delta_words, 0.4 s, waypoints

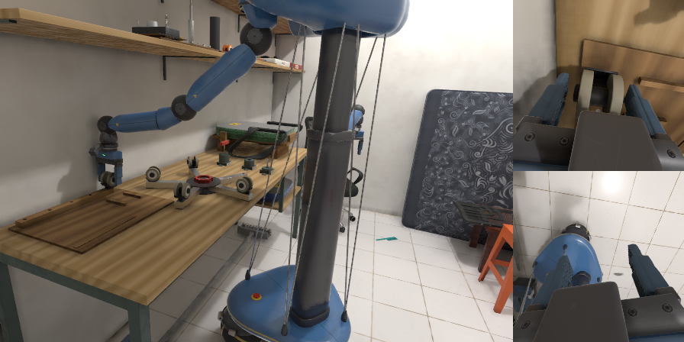R 548 355 1654, 0 100 0, 100 0 -3, 76. L -581 421 1184, -2 100 -5, 93 0 -37, 76. Base. Camera 483, 1 29 96, 100 -5 0

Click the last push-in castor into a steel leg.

L right 1 down 1 close 48 B500500500
